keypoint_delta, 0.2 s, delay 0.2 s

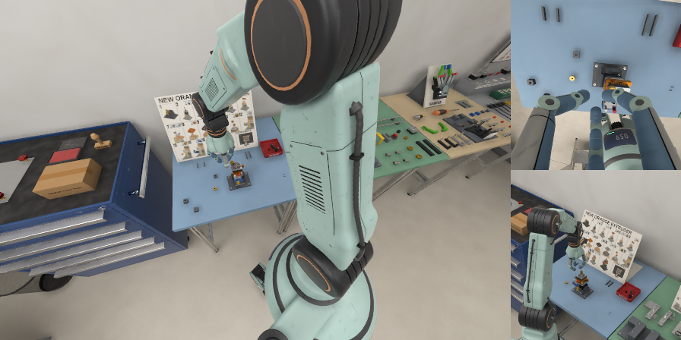R -119 519 409, 0 100 1, 99 0 -16, 22, tips 0 -19 146, 16 9 147, -16 9 146. Base. Camera 678, 0 82 58, 100 0 0

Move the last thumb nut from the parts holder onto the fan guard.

R477504485507501473490501523t500500500i500500500m500501500 B500500500
